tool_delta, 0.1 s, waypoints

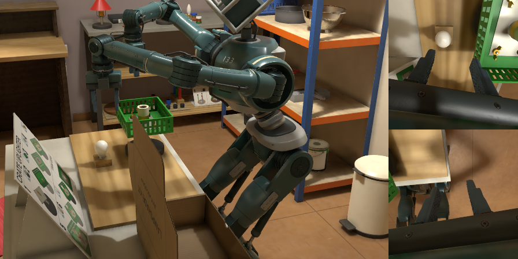R -233 551 1860, -1 100 0, -44 0 90, 44. L -288 571 1520, 1 100 2, 99 -1 13, 58. Base. Camera 1522, 0 39 92, 100 0 0

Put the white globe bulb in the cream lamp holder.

R500500500500501500500 L495483525501500486500 B500500500
